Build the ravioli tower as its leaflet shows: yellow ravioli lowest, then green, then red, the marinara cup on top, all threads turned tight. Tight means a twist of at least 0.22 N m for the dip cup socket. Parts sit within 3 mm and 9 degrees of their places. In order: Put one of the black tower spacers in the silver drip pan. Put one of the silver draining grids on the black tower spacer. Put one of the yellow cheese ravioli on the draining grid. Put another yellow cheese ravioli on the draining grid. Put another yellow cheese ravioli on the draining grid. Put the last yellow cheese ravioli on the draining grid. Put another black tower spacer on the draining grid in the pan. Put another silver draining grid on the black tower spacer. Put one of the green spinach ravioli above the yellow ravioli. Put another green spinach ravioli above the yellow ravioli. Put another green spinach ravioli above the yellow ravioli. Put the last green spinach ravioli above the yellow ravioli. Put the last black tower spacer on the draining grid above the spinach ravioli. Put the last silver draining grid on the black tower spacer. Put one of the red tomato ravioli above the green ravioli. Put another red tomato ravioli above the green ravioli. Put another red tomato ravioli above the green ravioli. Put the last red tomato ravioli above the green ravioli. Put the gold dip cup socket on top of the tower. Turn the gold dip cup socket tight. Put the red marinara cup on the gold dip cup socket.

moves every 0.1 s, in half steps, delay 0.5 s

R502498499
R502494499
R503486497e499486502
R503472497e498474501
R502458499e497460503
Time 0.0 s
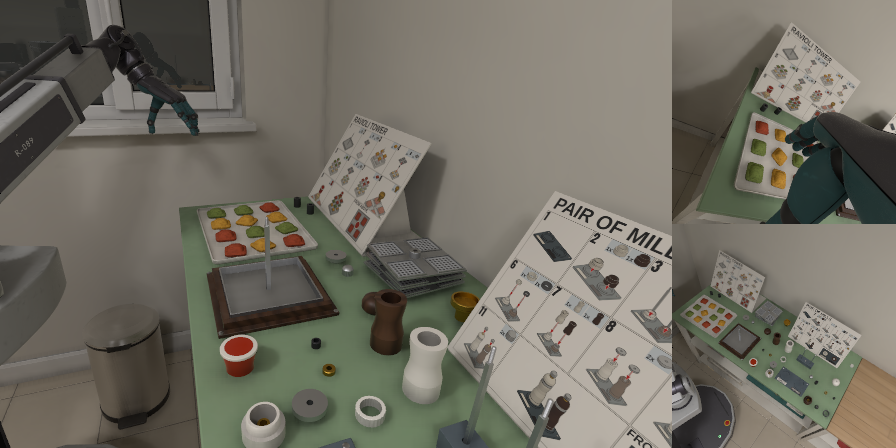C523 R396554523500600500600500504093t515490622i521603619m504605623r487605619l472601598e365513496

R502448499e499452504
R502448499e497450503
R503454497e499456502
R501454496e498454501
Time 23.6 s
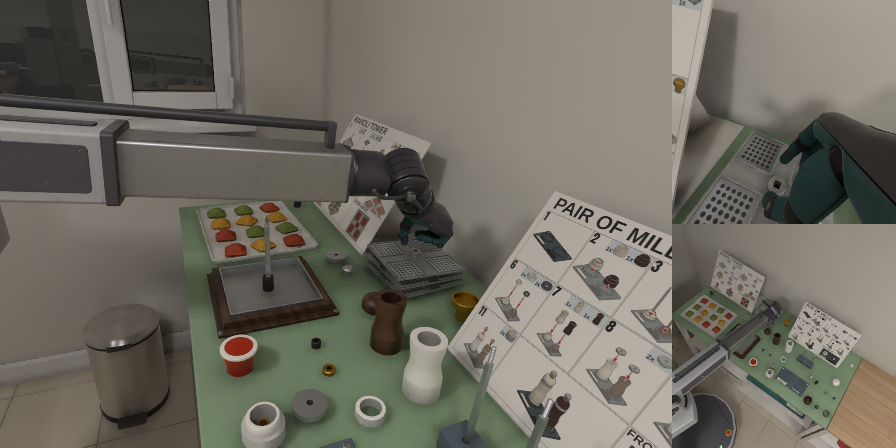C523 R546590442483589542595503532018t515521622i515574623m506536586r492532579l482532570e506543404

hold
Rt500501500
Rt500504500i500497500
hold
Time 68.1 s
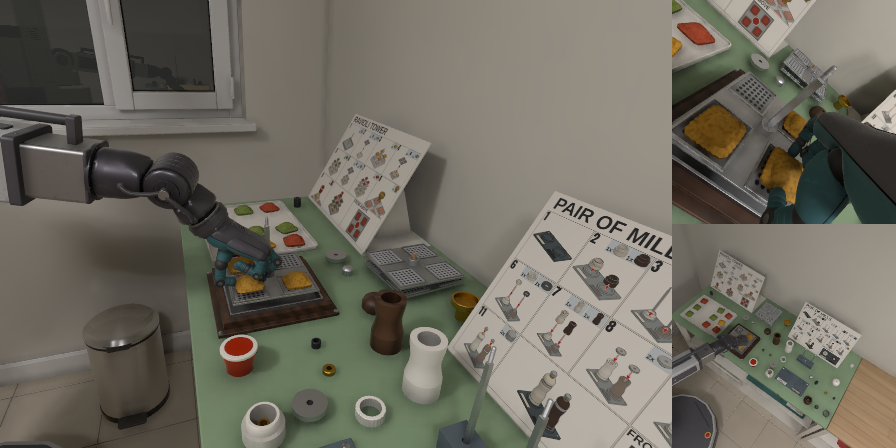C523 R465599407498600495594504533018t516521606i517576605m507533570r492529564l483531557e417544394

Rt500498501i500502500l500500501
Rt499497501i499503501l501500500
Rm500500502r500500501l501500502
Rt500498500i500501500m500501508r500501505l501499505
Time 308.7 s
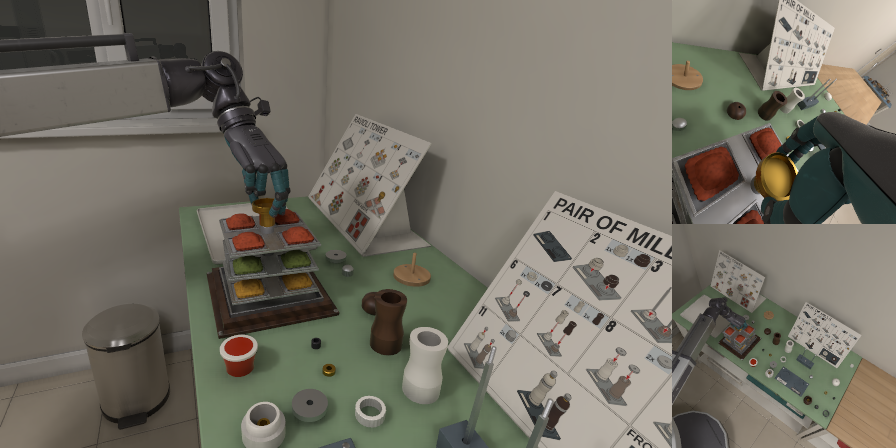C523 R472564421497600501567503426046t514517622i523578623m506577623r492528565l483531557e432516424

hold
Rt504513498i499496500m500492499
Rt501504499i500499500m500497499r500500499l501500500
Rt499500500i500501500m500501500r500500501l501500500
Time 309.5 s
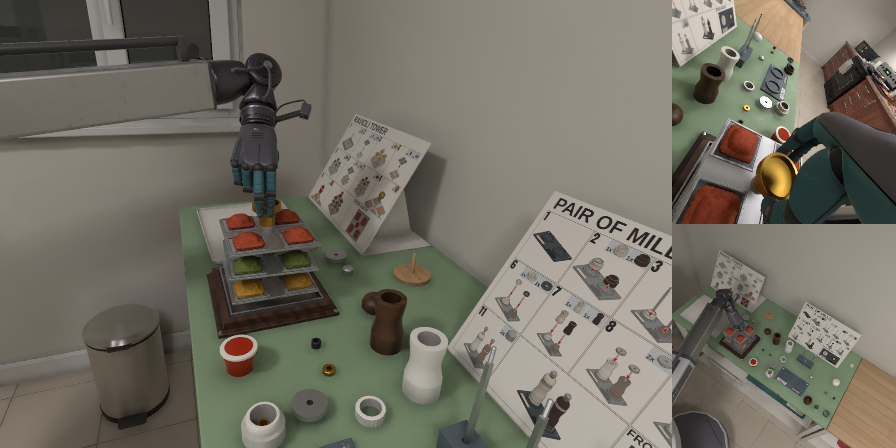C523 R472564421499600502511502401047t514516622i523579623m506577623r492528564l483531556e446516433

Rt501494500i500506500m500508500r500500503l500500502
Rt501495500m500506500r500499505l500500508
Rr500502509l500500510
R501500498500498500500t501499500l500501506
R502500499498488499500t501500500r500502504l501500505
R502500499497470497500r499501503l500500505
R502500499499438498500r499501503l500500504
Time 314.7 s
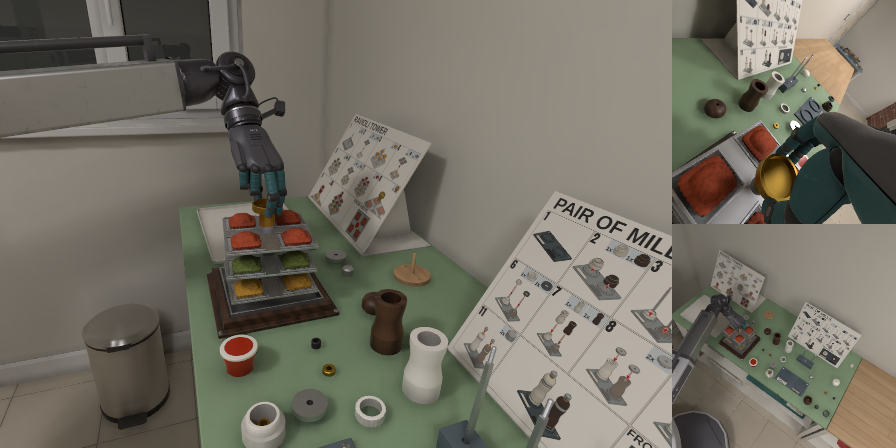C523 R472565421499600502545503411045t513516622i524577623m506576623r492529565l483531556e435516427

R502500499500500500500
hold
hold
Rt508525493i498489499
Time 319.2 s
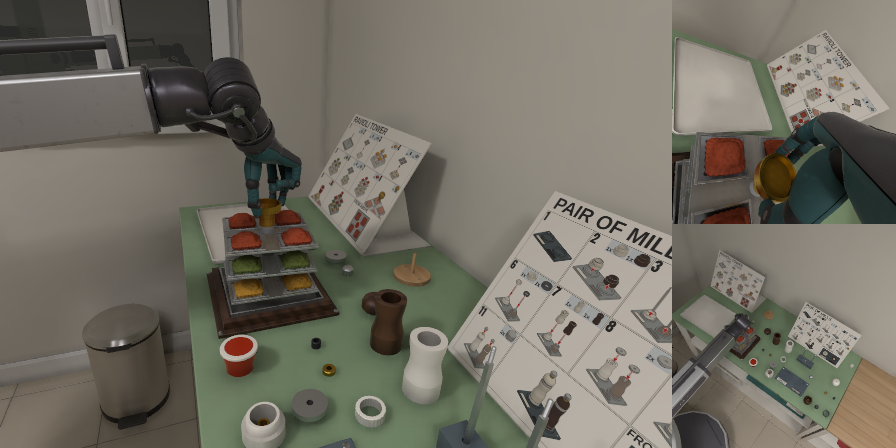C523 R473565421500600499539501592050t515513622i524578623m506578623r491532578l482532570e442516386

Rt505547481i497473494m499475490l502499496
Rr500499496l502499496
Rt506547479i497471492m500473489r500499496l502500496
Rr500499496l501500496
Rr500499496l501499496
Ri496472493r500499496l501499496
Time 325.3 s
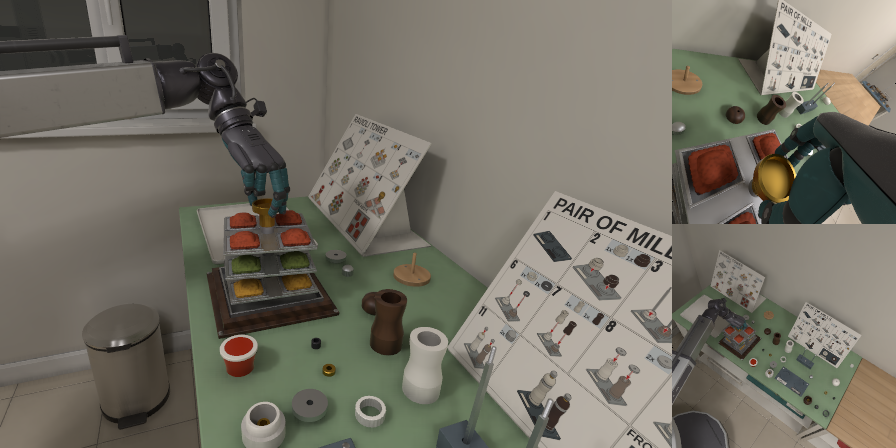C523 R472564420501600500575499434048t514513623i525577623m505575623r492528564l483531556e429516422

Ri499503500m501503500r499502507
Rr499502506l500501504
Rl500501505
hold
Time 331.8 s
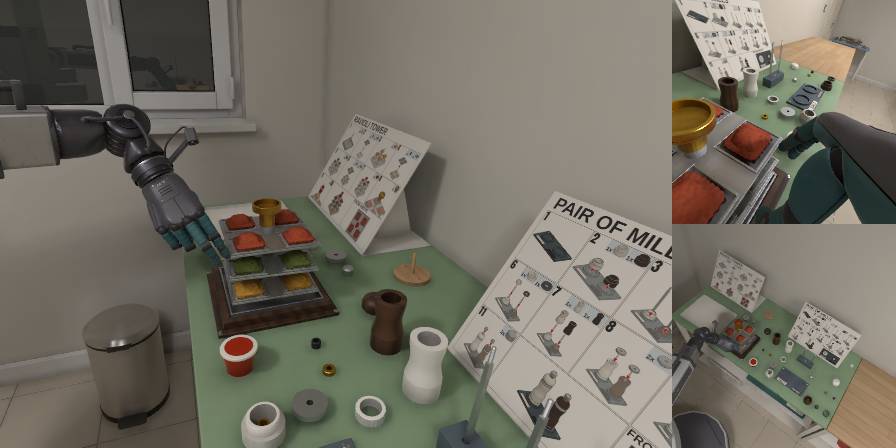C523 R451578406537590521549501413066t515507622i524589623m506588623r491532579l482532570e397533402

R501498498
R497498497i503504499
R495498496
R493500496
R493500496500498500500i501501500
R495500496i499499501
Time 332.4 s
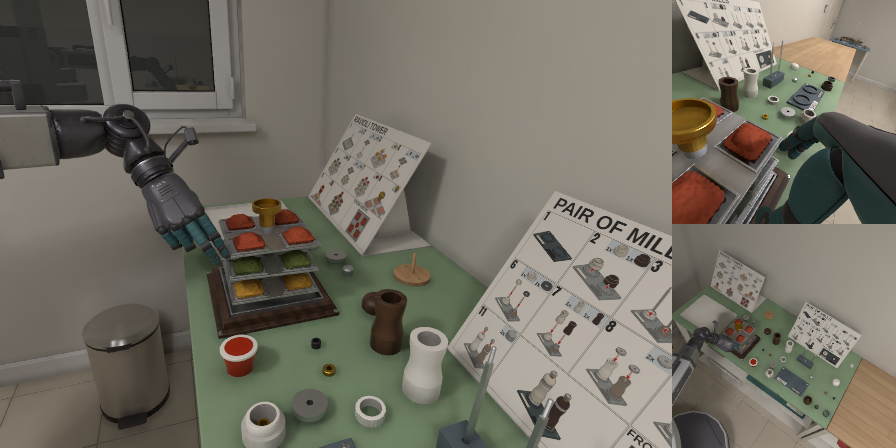C523 R451578406537590521549500413067t515507622i524589623m506588623r491532579l482532570e397533402

R495500496i497496501
hold
Ri498497500
hold
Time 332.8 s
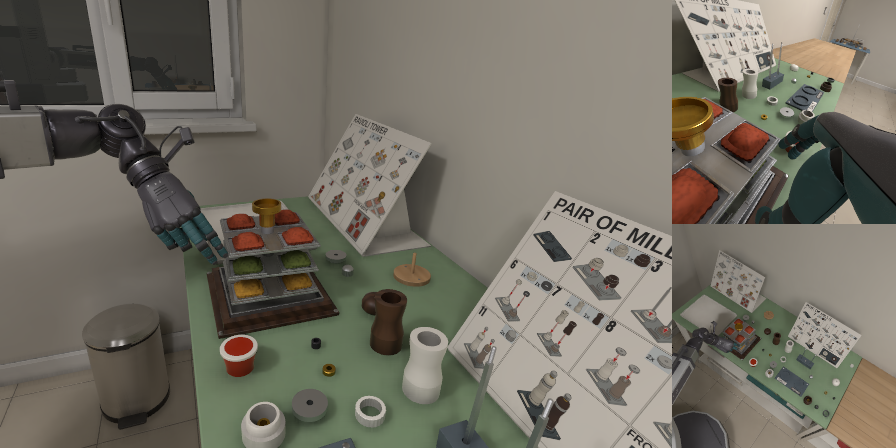C523 R450578405538590521550500413068t515507622i526592622m506588623r491532579l482532570e395533402

hold
R502500499
R506500500
R510500503502502499500
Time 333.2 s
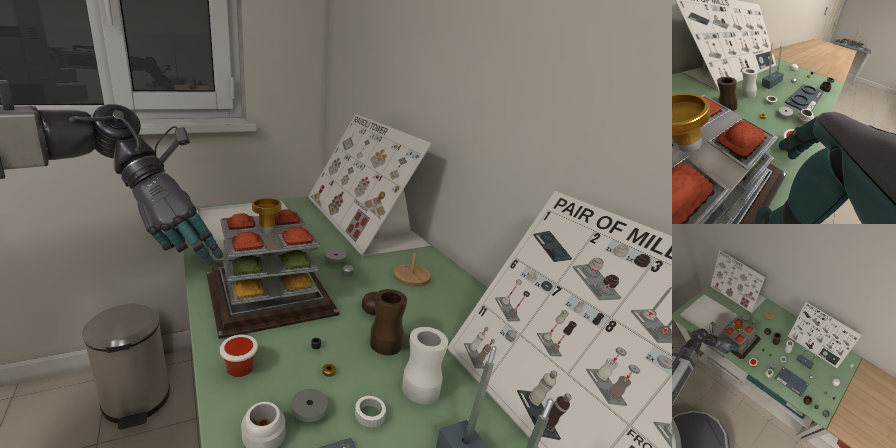C523 R448578405538590521550500414067t515506622i524590623m506588623r491532579l482532570e393533401

R511500505
R511500505
R510500503
R507500498
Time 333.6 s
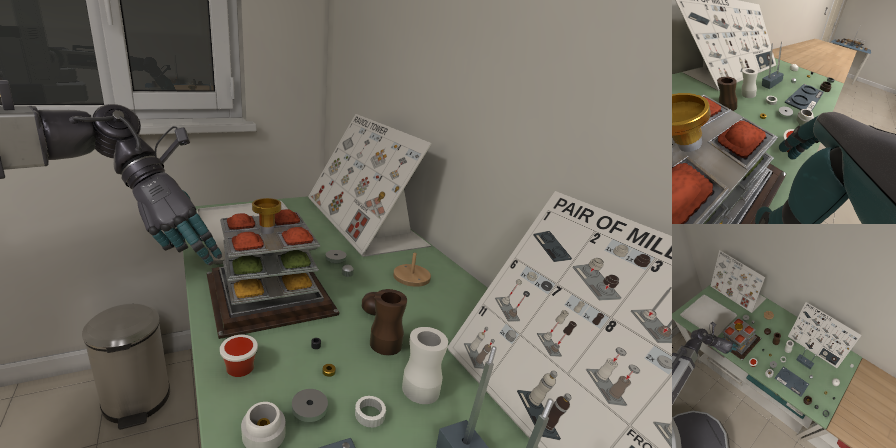C523 R448578405538590521550500414066t515507622i523588623m506588623r491532579l482532570e393533401

R507500498
R507500498i502500500
R507500498
hold
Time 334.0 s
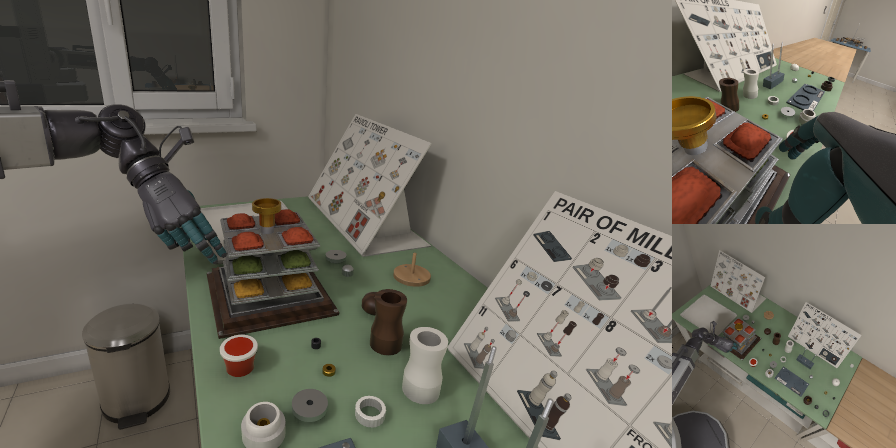C523 R450578406538590522549500413066t515507622i523588623m506588623r491532579l482532570e395533402

R505500497
Ri503501500
hold
R504500499i503502500
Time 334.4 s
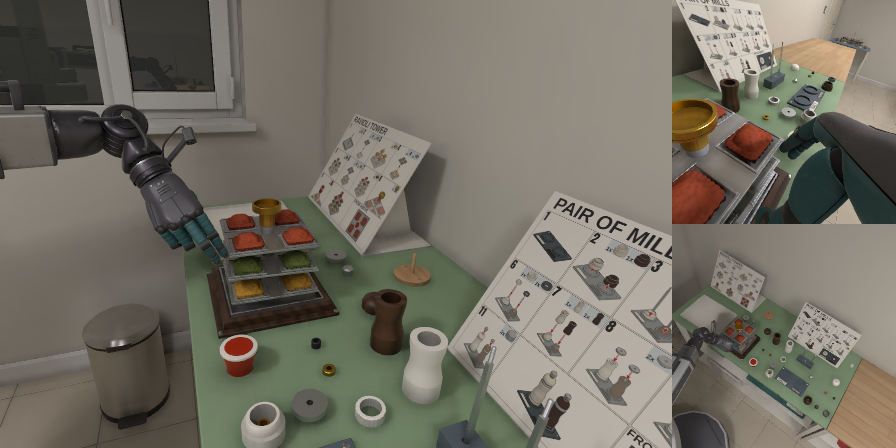C523 R451578406538590522549500413066t515507622i522588623m506588623r491532579l482532570e396533403

Ri503502500
Ri503501500
Ri503500500
R505500497500498500500
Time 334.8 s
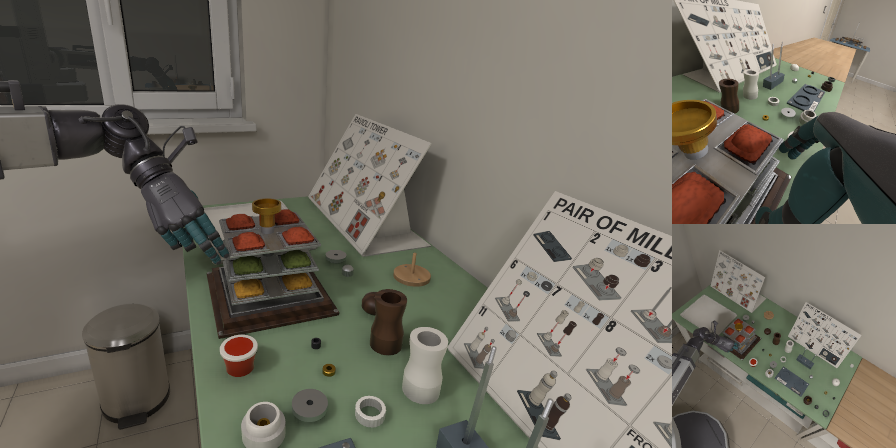C523 R451578406538590522549500413066t515507622i523587623m506588623r491532579l482532570e396533402

R507500498i503499500
Ri503499500
R507500498i503498501
hold
R506500500i503498500
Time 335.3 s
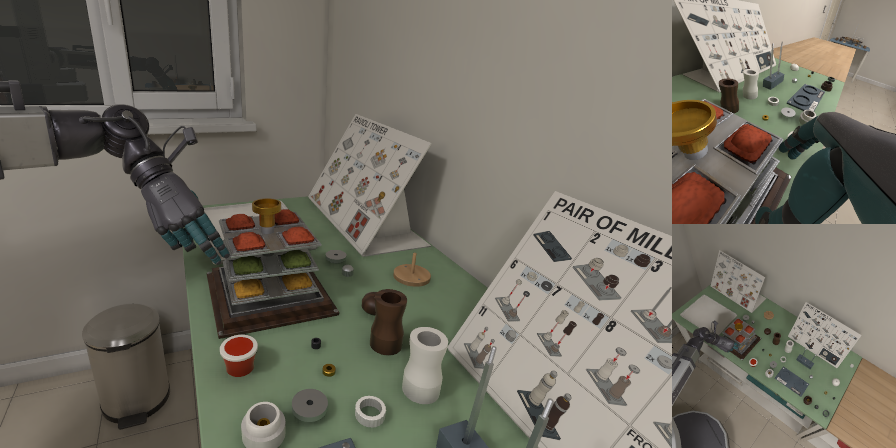C523 R451578406538590522549500413066t515507622i523587623m506588623r491532579l482532570e396533402

hold
hold
R502500499i503500500
R499500498
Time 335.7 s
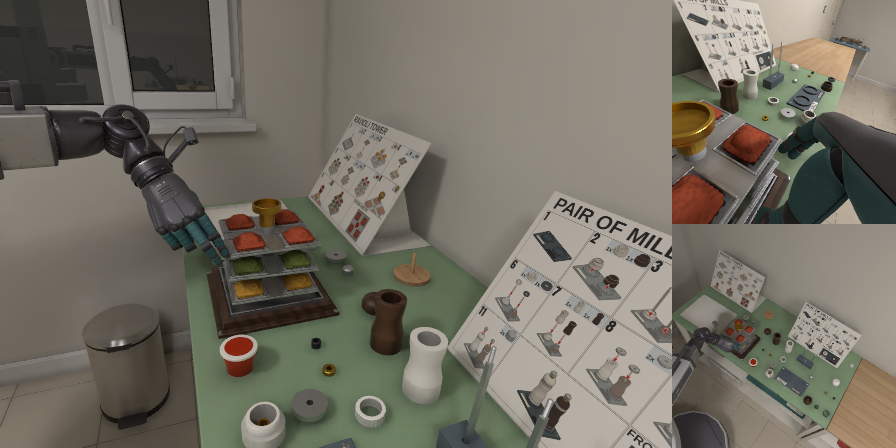C523 R452578405538590522549500413065t515507622i523585623m506588623r491532579l482532570e397533402

R495500496
R493498496
R493498496500498500500i501499500
R493500496i499502500
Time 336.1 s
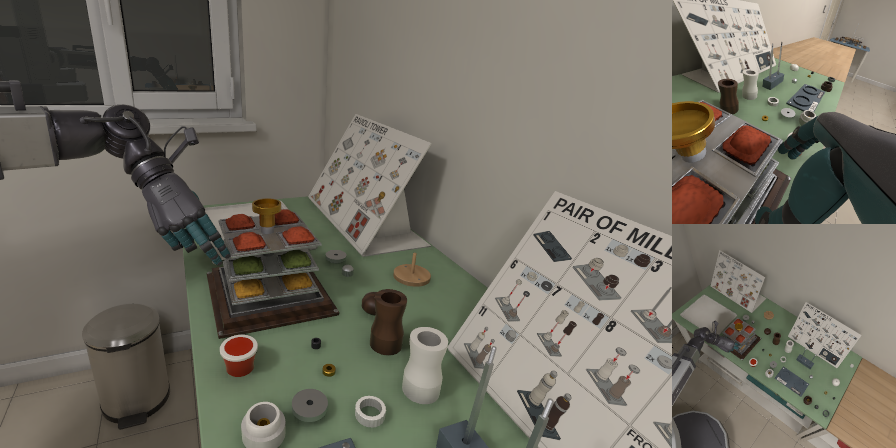C523 R452578405538590522549500413065t515507622i523585623m506588623r491532579l482532570e397533402

R495502496i498503500
R497500495
Ri499502500
hold
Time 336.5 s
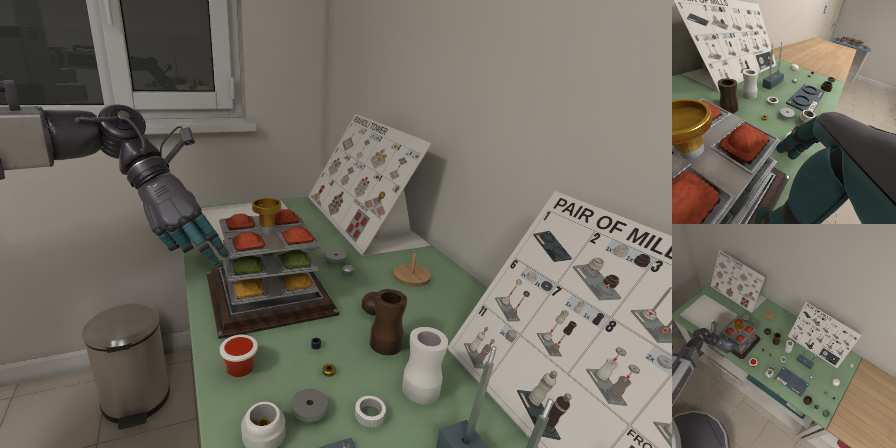C523 R450578405538590522550500413064t515507622i526584623m506588623r491532579l482532570e395533401

hold
R504500501
R507500504
R511502505
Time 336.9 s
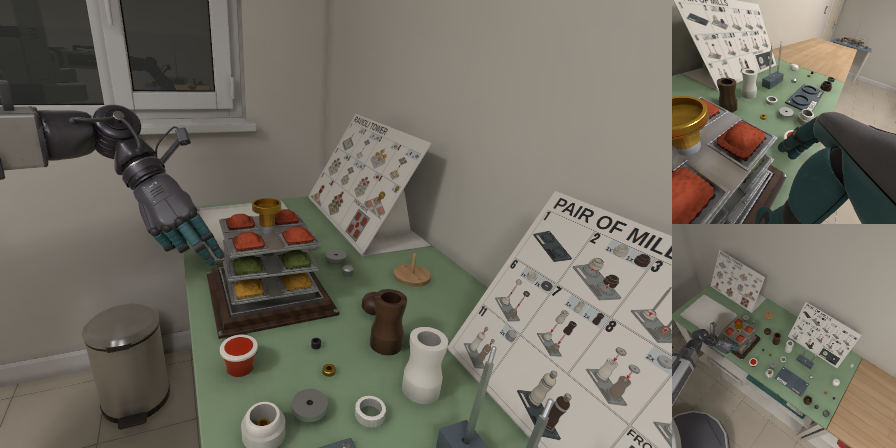C523 R449578404538590522550500413066t515507622i524587623m506588623r491532579l482532570e394533401

R511502505
R510500503
R508498500
R506500500
R506500500
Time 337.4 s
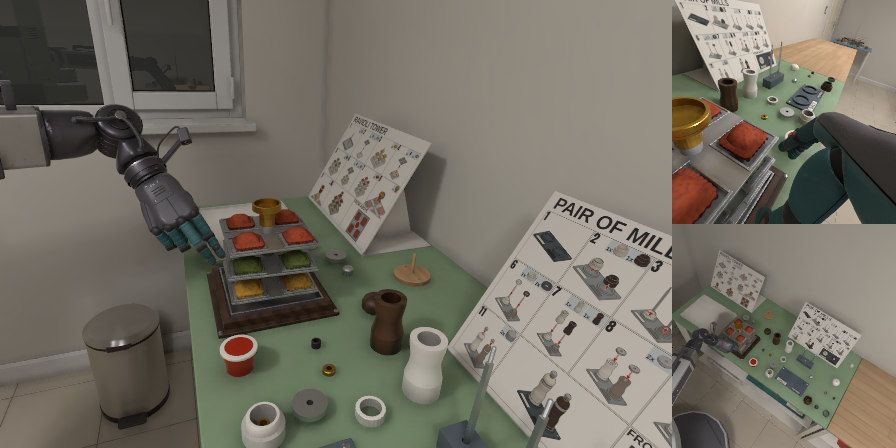C523 R450578405538590522550500413066t515507622i524588623m506588623r491532579l482532570e394533401

R507500498
hold
hold
R504500499i502500500
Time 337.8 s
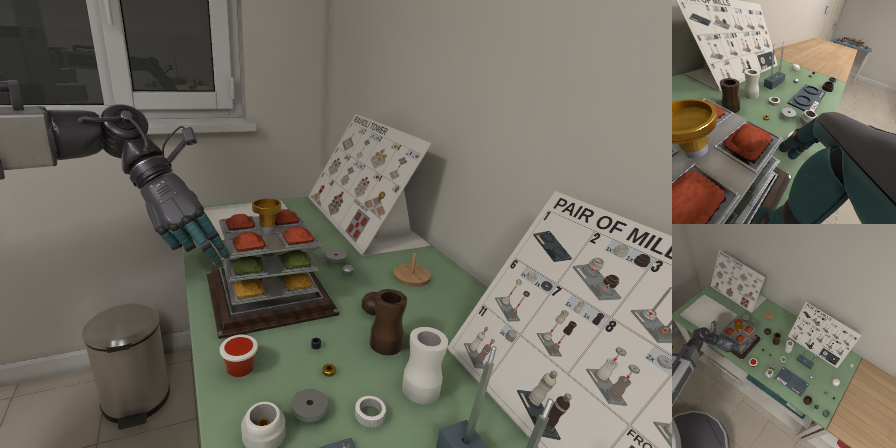C523 R451578406538590522550500413066t515507622i523588623m506588623r491532579l482532570e396533402

R505500497
Ri503500499
R507500498500498500500
Ri503501499
R507500498i503501500
hold
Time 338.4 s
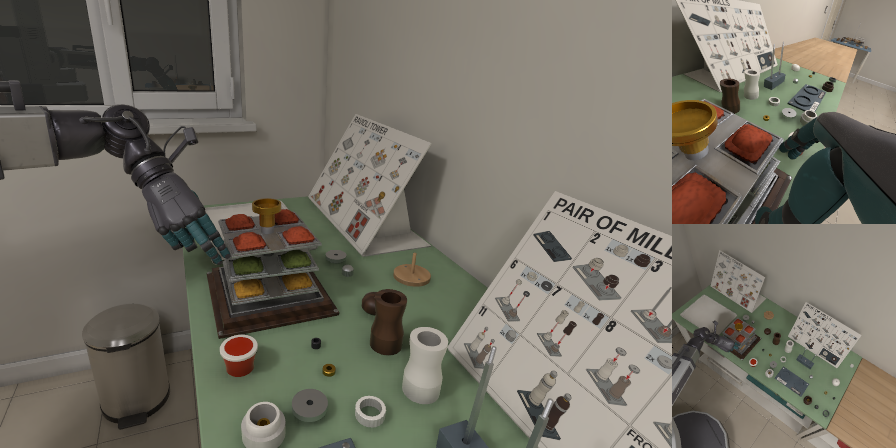C523 R452578406538590522550500413066t515507622i522588623m506588623r491532579l482532570e397533402

R502500499i504501501
R501500498
R497500495
R495500494
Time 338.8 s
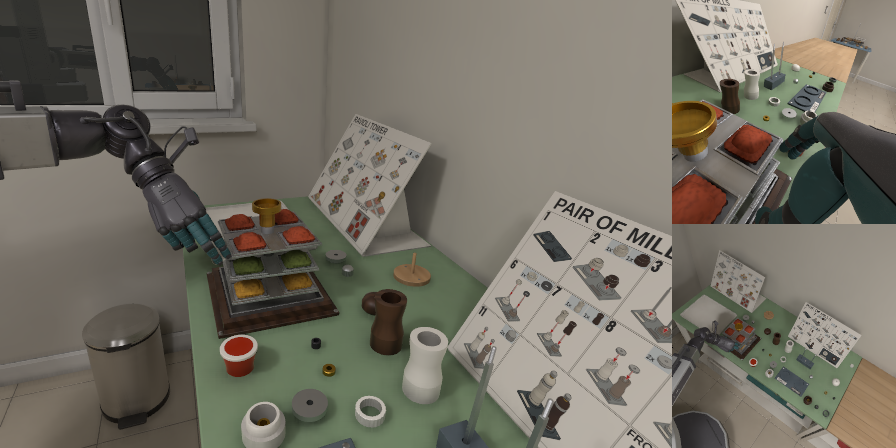C523 R452578406538590522550500413066t515507622i523588622m506588623r491532579l482532570e397533402

R493500494
R493500494
R493500494i498500500
R495500496
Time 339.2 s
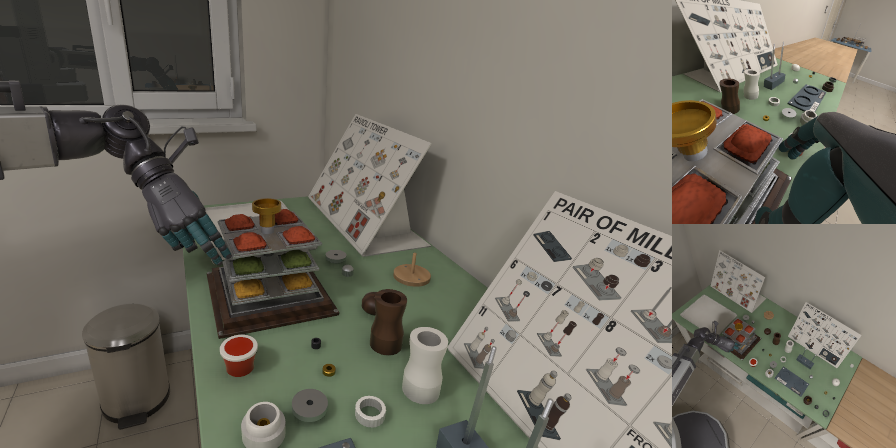C523 R452578405538590522550500413066t515507622i524588623m506588623r491532579l482532570e397533402

Ri498500500
hold
hold
hold
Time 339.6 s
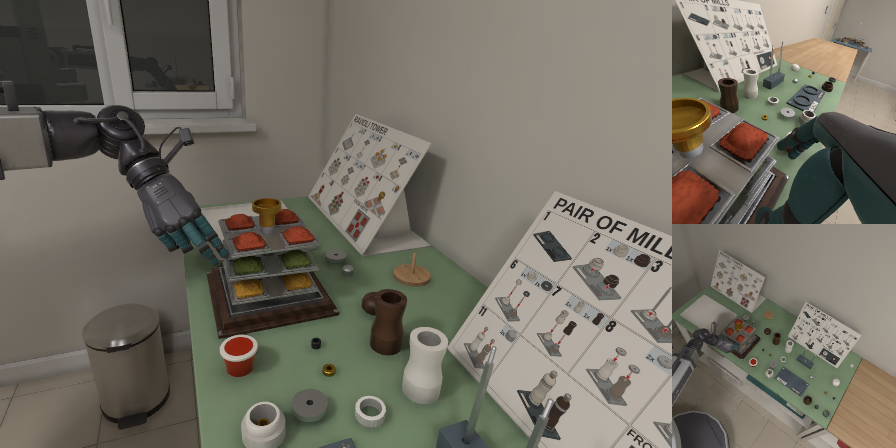C523 R450578405538590522550500414066t515507622i527588623m506588623r491532579l482532570e395533401

R508498500
R512498503
R512500503498500499500
R510500503
R508500500
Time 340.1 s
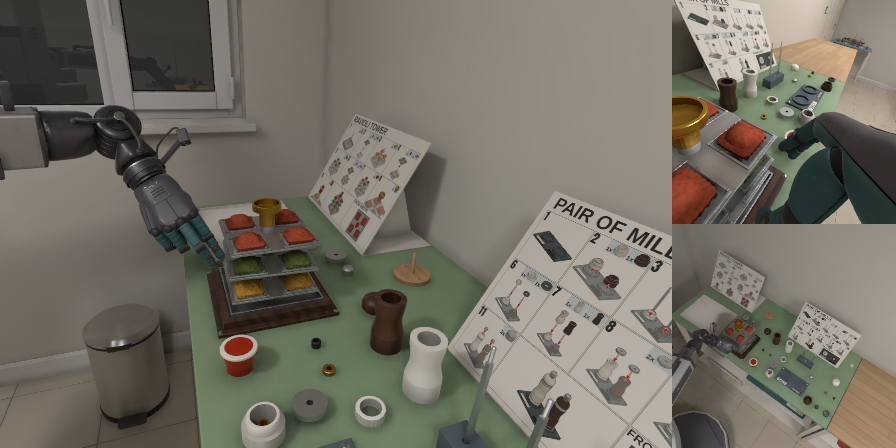C523 R449578404538590522550500414066t515507622i524588623m506588623r491532579l482532570e394533400

R508500500
R507500498i500499500
hold
R504500499
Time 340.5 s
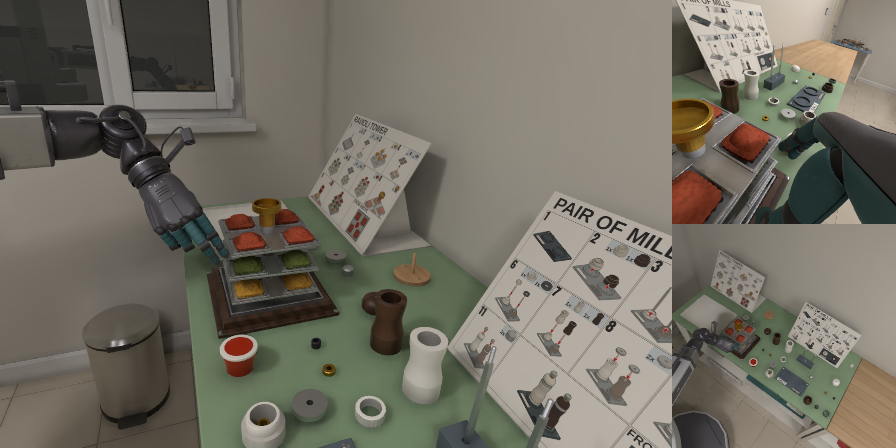C523 R451578405538590521550499414066t515507622i524588623m506588623r491532579l482532570e395533401

hold
Ri502499500
Ri502499500
hold
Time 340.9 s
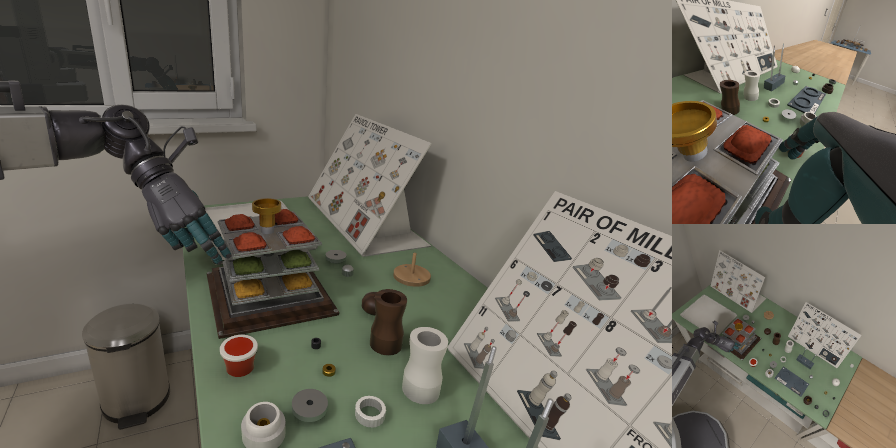C523 R452578405538590521550499413066t515507622i523588623m506588623r491532579l482532570e397533402

Ri502499500
R505502497
hold
R502500499i502499500
R499500498
R497500497i503499501
R493500494
R492500493
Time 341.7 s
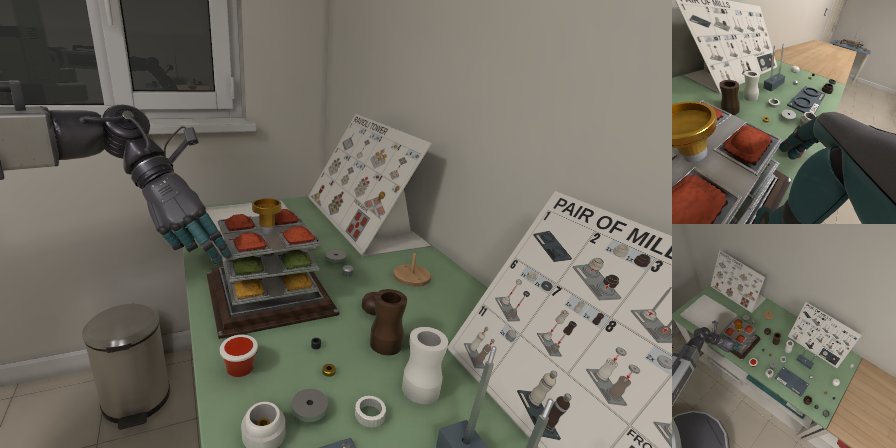C523 R452578405538590521550499413066t515507622i523588623m506588623r491532579l482532570e397533402

R493500494i499500500
R495500494i498501500
R495500494
hold
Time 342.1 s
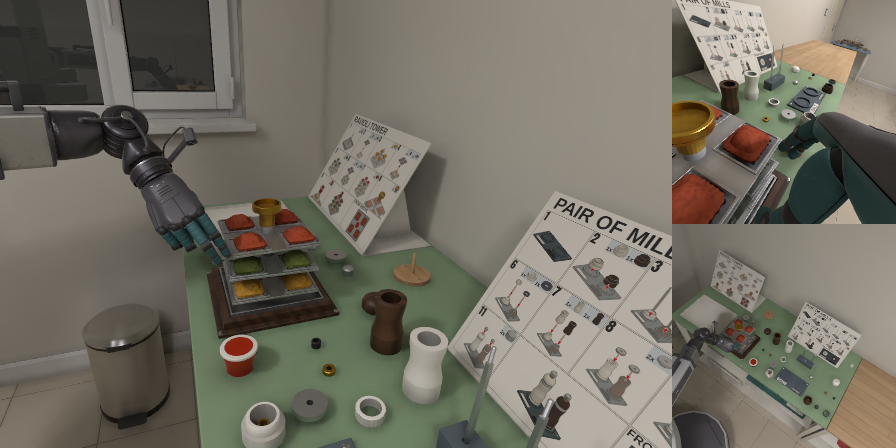C523 R451578405538590521550499413066t515507622i525588623m506588623r491532579l482532570e396533402

hold
hold
R494500498
R488504497
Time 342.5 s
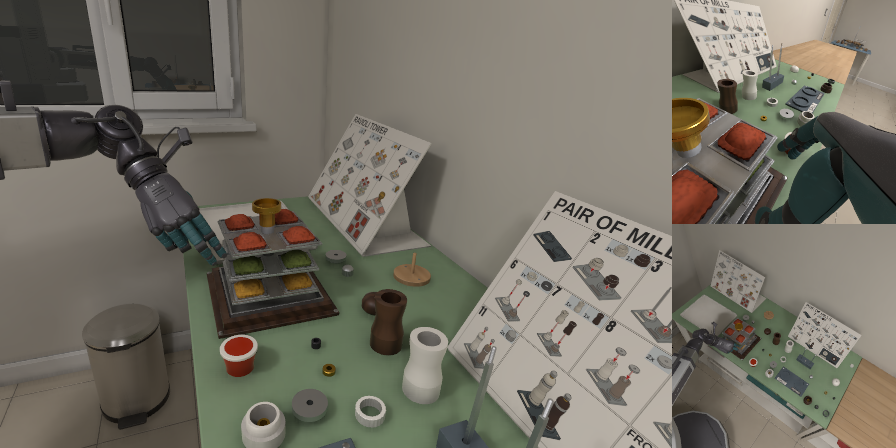C523 R450578404538590521550499414066t515507622i525587623m506588623r491532579l482532570e394533401

R488522499502500501500
R493542504
R498546506
R505542506
R512528503
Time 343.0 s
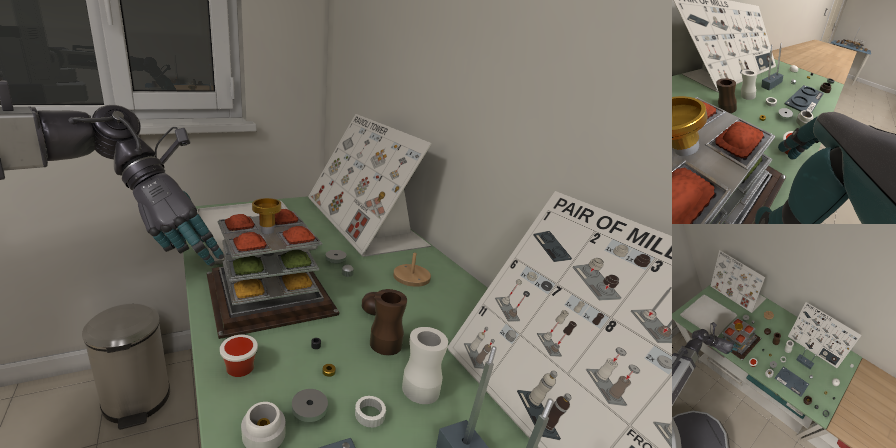C523 R448578404538590521550499414066t515507622i524588623m506588623r491532579l482532570e393533400

R515514504
R510506501
R504502499
hold
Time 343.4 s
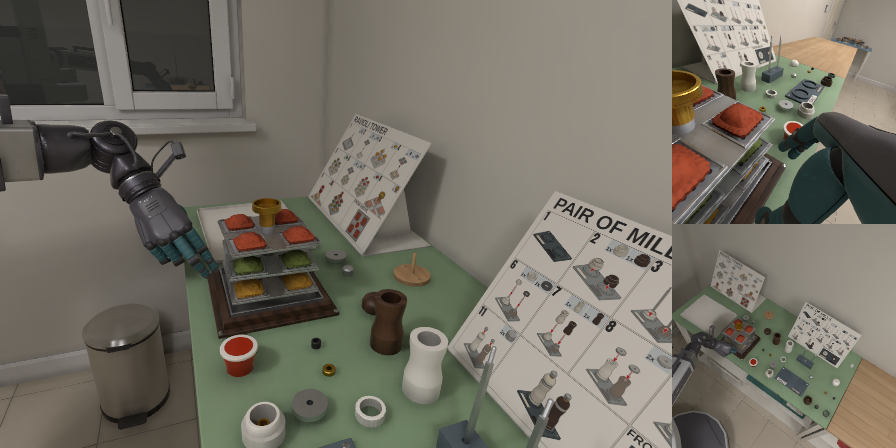C523 R446585405538590522550500414066t515507622i524588623m506588623r491532579l482532570e391539401

hold
hold
R504500499499502502500
R508500500499504502500
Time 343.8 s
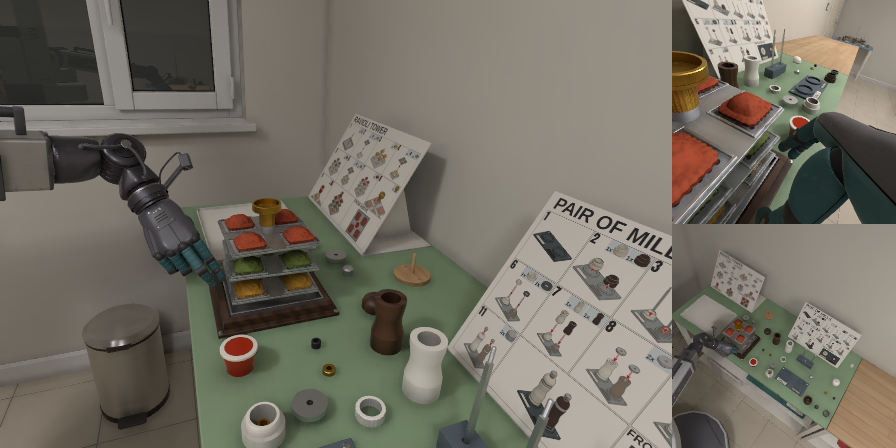C523 R448589406538590522550500414066t515507622i524588623m506588623r491532579l482532570e393543402

R508500500
R506498500
R507498498
hold
R505500497
hold
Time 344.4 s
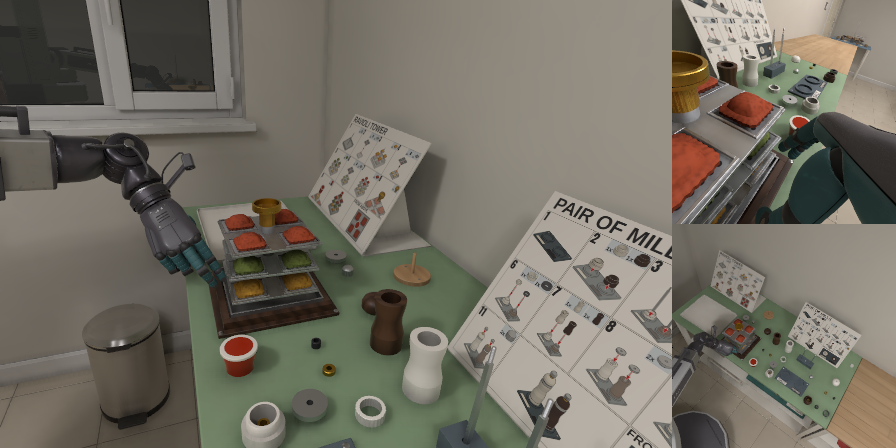C523 R449589406538590521549500413066t515507622i524588623m506588623r491532579l482532570e395543403

R505502497
hold
hold
R505500497i501502499
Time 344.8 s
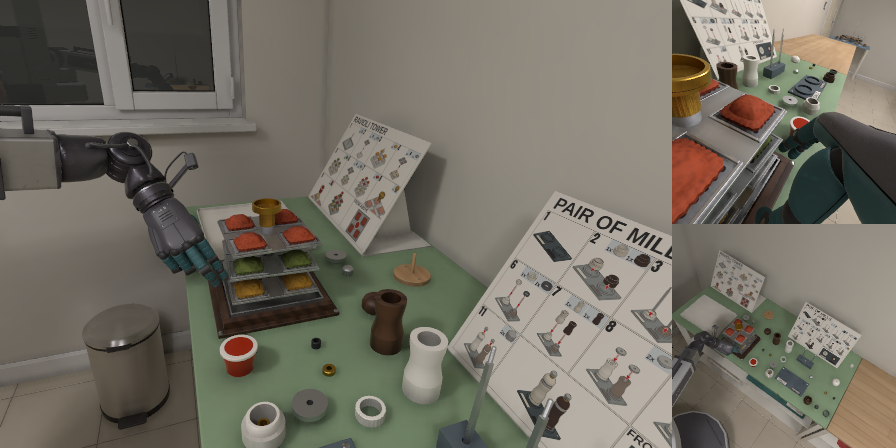C523 R450589406538590521549500413066t515507622i523587623m506588623r491532579l482532570e396542403

Ri501502499
hold
R505502497
Ri502503499
hold
R506500500i502504500
R507500498
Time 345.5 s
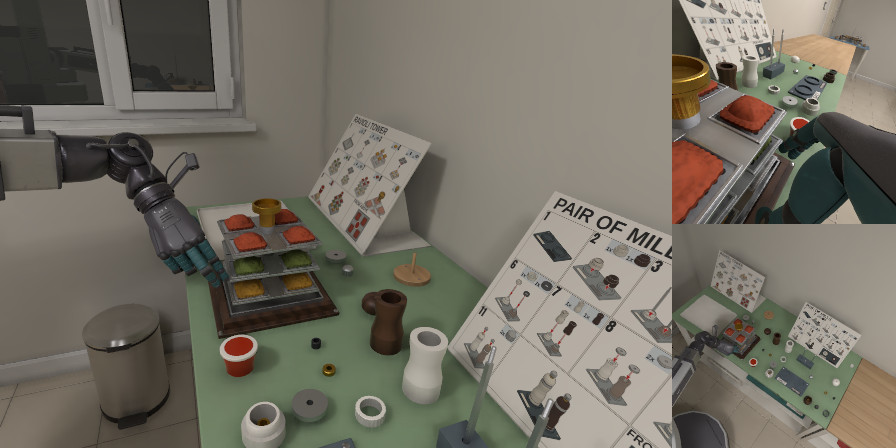C523 R450589406538590521549500413066t515507622i523587623m506588623r491532579l482532570e396542403

hold
Ri503504500
hold
R507500498
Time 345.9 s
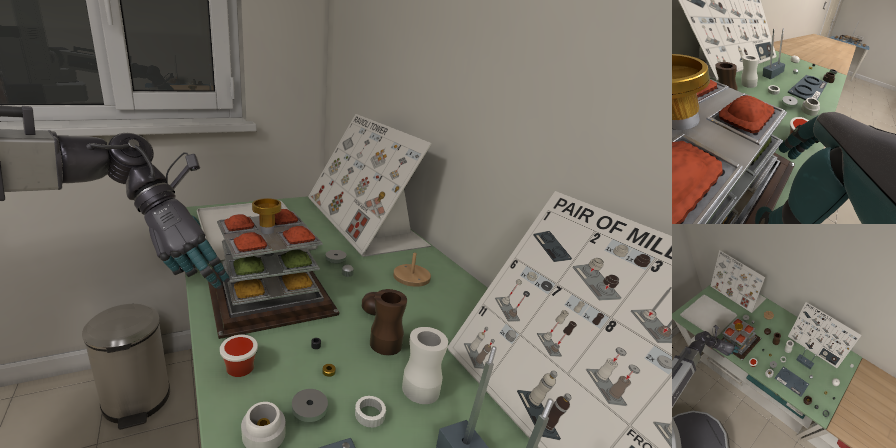C523 R451589406538590521548500413066t515507622i523587622m506588623r491532579l482532570e396543403

hold
Ri504505499
hold
hold
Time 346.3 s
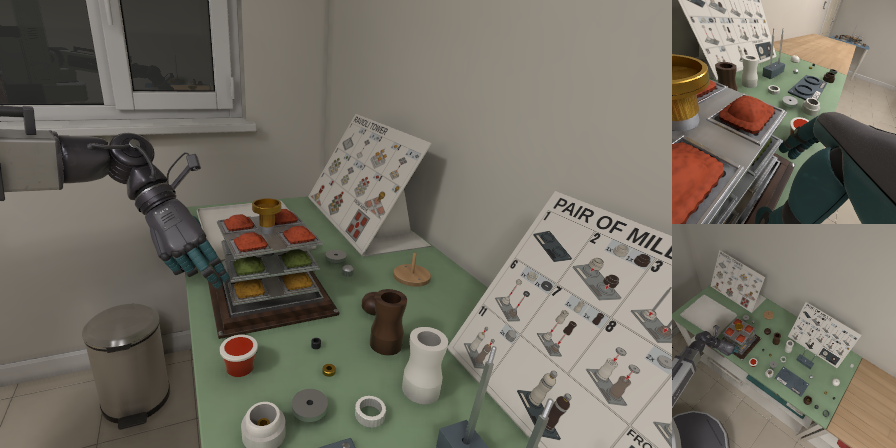C523 R451589406538590521548500412066t515507622i523587623m506588623r491532579l482532570e397543403

hold
hold
R507498498
Ri504505499
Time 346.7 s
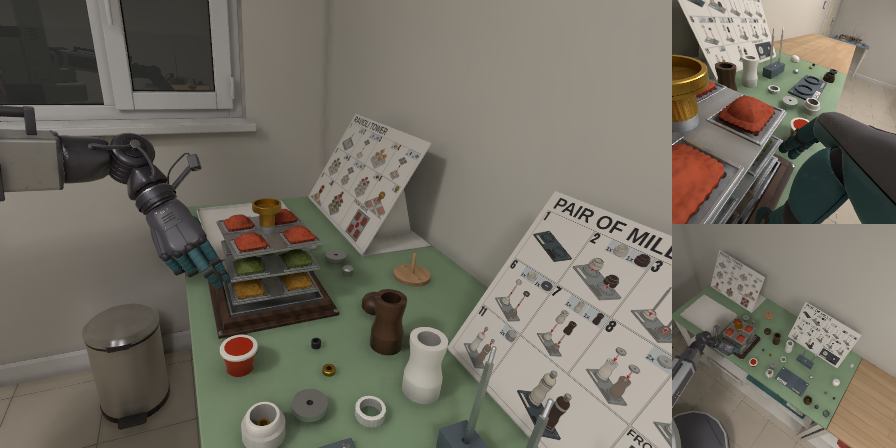C523 R451589405538590521548500412066t515507622i523587623m506588623r491532579l482532570e397543403

hold
R507500498
Ri504503500
hold
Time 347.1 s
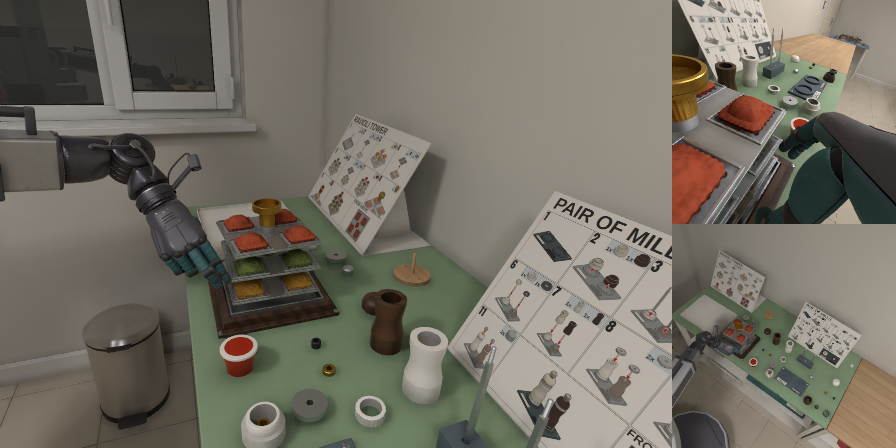C523 R451589405538590521548500412066t515507622i523588623m506588623r491532579l482532570e397543403

hold
R507498498
Ri503503499
hold
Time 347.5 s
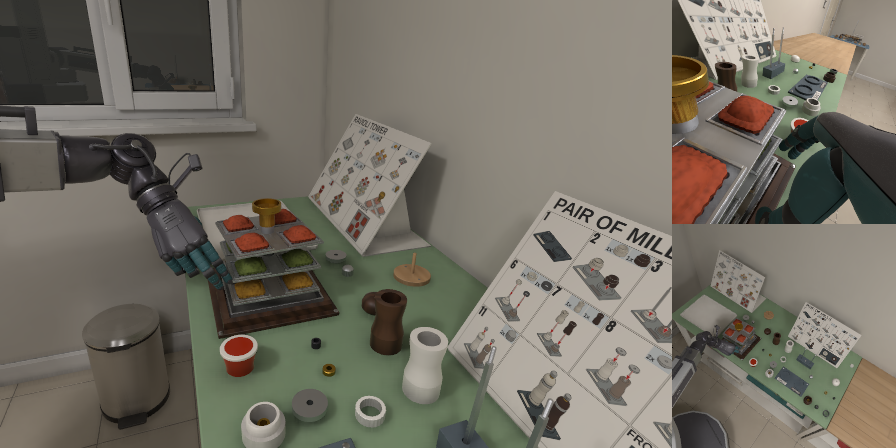C523 R452589405537590521548500412067t515507622i524589622m506588623r491532579l482532570e397543402

R507498498
Ri503503500
R507500498501498498500
Ri503503500
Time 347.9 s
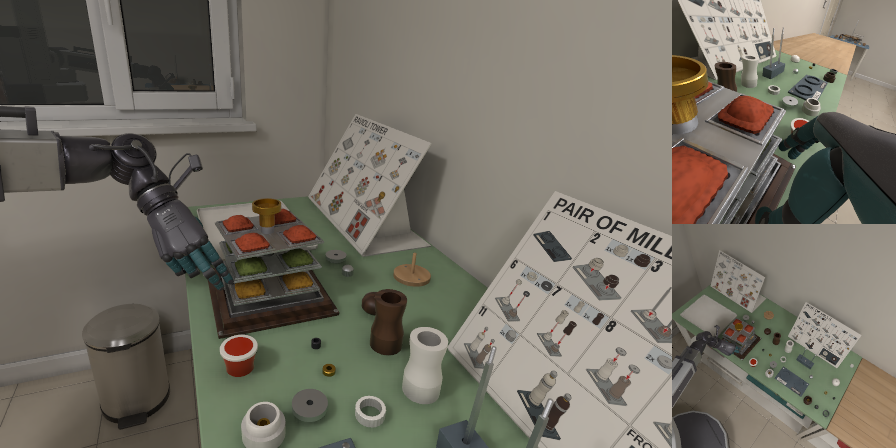C523 R452589405537590521548500412067t515507622i524589623m506588623r491532579l482532570e398543402

hold
R506498500
R504498499
R502498499
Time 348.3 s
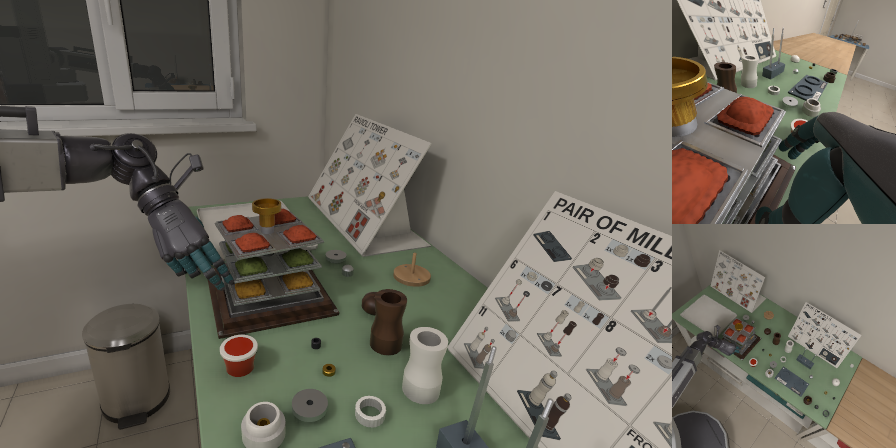C523 R452589405537590521548500412066t515507622i524588623m506588623r491532579l482532570e398543402

R499500498
R497500495
R493498494
R493498496
R493500496i499500500
R495502496i497498500
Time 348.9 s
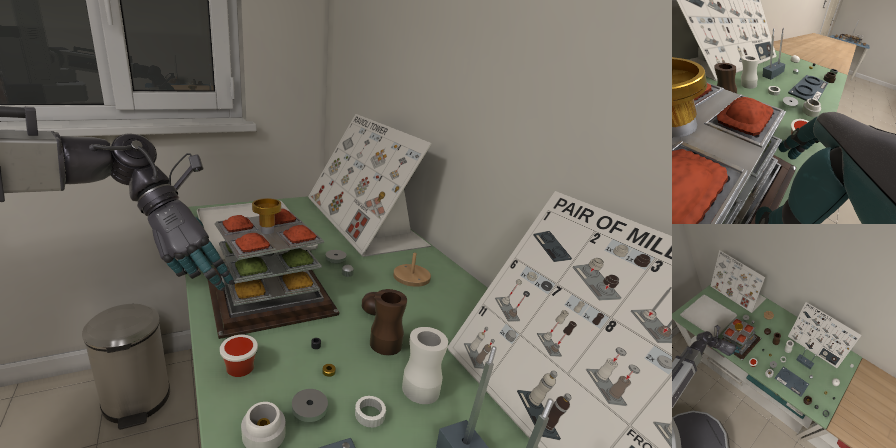C523 R452589405538590521548501412066t515507622i524588623m506588623r491532579l482532570e398543402

R497500497i497497500
hold
hold
hold
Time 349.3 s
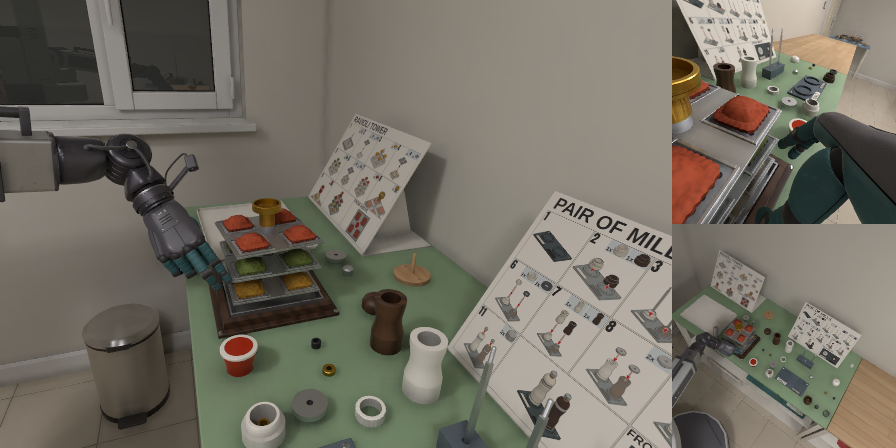C523 R451589404538590521549500413068t515507622i527591623m506588623r491532579l482532570e396542401

hold
R504500499
R507500504
R508500507
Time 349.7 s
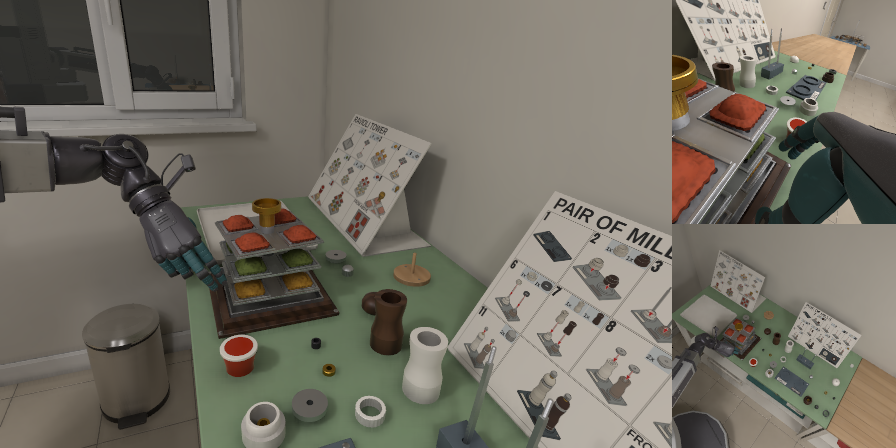C523 R450589404538590521549500413066t515507622i524588623m506588623r491532579l482532570e395543401

R509500505
R508500502
R508500500
hold
R505500497
R505500497
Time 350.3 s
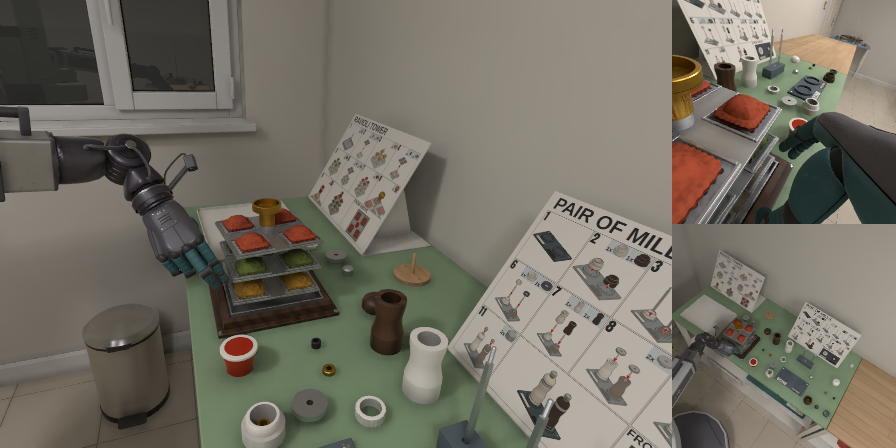C523 R451589405538590521549500413066t515507622i524588623m506588623r491532579l482532570e396543402

R505500497
R505500497
R505500497i501501500
R505500497i502502500
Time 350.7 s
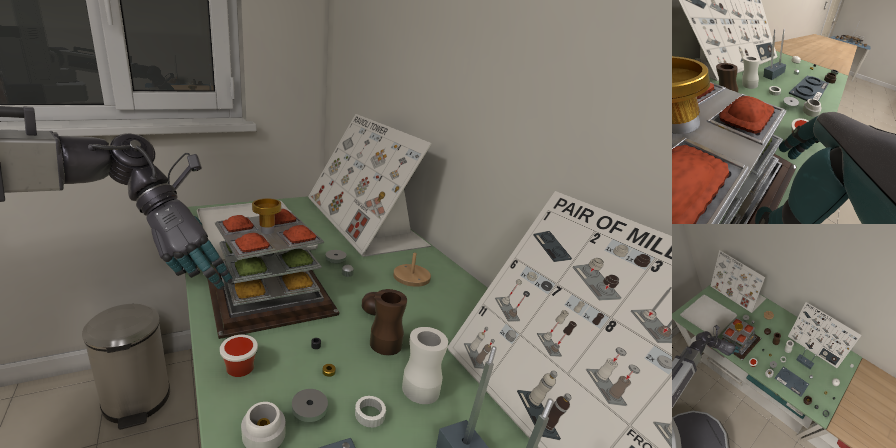C523 R452589405538590521549500413066t515507622i523588623m506588623r491532579l482532570e397543402

R505500497
R505500497
R505500497
R507500498
Ri503503500
R505500497
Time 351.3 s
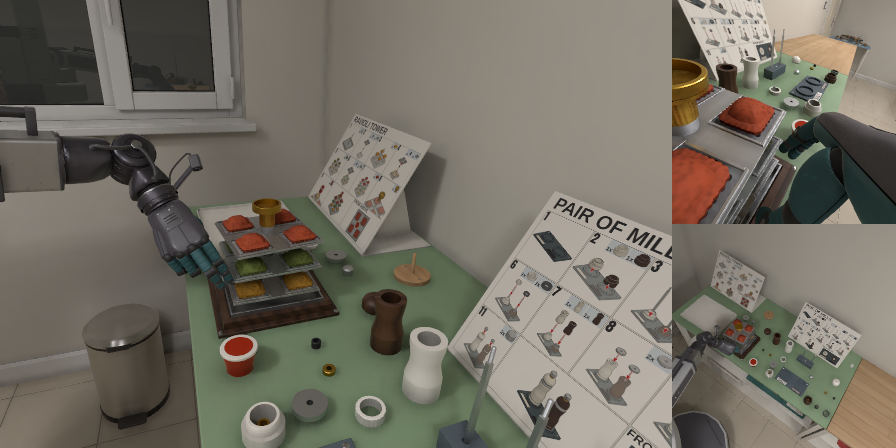C523 R452589405538590521549500413066t515507622i523587623m506588623r491532579l482532570e398543402

R505500497
hold
hold
R503500497i503504499
